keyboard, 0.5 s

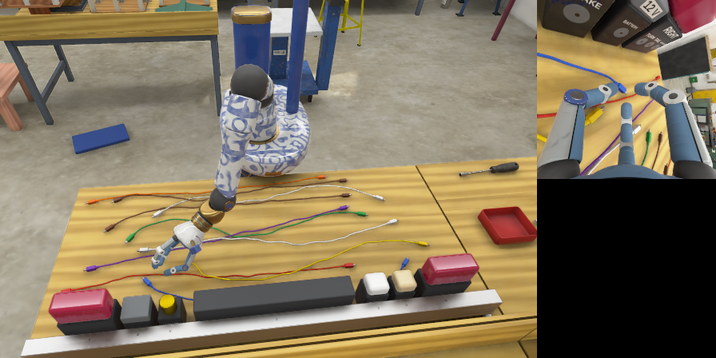R -276 898 532, -66 51 -55, -75 -41 52, 29, tips 0 -23 147, 19 11 147, -19 11 147. Base. Camera 962, 2 72 70, 100 -2 0

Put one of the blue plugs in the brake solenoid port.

> d2 f4 s4 i1 e20 l2
